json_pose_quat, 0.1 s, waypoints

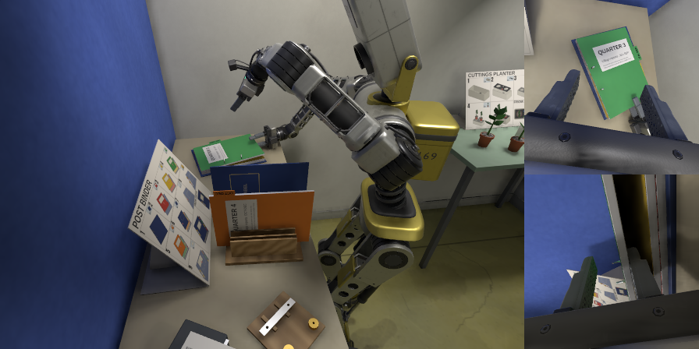R 513 -401 854, 84 53 -10, -8 -6 -100, 36. L 504 -167 1156, 60 -28 -75, -4 -95 31, 70. Base. Camera 220 776 1540, 17 -79 -59, -98 -19 -2
{"right": {"position": [0.513, -0.401, 0.854], "rotation": [0.588, -0.650, 0.356, -0.325], "gripper": 0.036}, "left": {"position": [0.504, -0.167, 1.156], "rotation": [0.157, 0.936, 0.029, 0.314], "gripper": 0.070}, "base": [0.000, 0.000, 0.000]}

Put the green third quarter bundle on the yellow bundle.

{"right": {"position": [0.511, -0.406, 0.854], "rotation": [0.592, -0.646, 0.352, -0.329]}, "left": {"position": [0.499, -0.156, 1.154]}}
